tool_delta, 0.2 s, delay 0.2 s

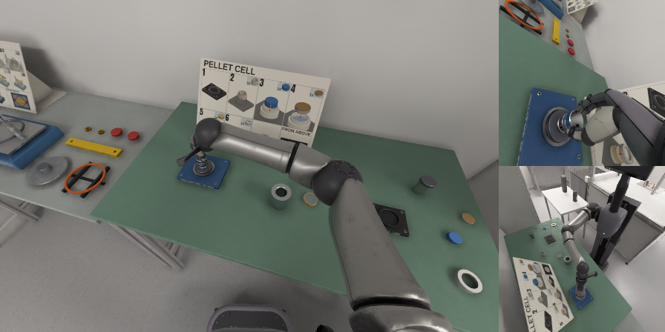R -155 510 435, 0 100 1, -54 -1 84, 25, tips 13 20 104, 20 58 105, 5 58 105, -9 36 47. Base. Camera 584, 0 79 62, 100 0 0

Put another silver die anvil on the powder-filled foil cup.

R500500501500500500512t500494500i500506500m500506500r500500502 B500500500
